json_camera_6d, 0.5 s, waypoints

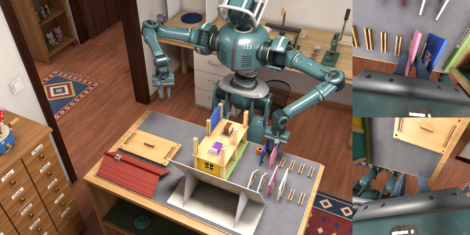R -60 -118 1892, 7 76 65, -100 5 4, 30. L 496 159 1806, 7 76 65, -87 -27 41, 24. Base. Camera 1419, -6 -76 -65
{"right": {"position": [-0.060, -0.118, 1.892], "rotation": [0.004, 0.651, -0.759, -0.998, 0.054, 0.041], "gripper": 0.030}, "left": {"position": [0.496, 0.159, 1.806], "rotation": [-0.488, 0.592, -0.641, -0.870, -0.274, 0.409], "gripper": 0.024}, "base": [0.000, 0.000, 0.000]}

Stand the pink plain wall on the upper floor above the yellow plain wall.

{"right": {"position": [-0.060, -0.118, 1.892], "rotation": [0.004, 0.650, -0.760, -0.998, 0.054, 0.041], "gripper": 0.030}, "left": {"position": [0.496, 0.161, 1.808], "rotation": [-0.488, 0.590, -0.643, -0.871, -0.274, 0.408], "gripper": 0.000}, "base": [0.000, 0.000, 0.000]}
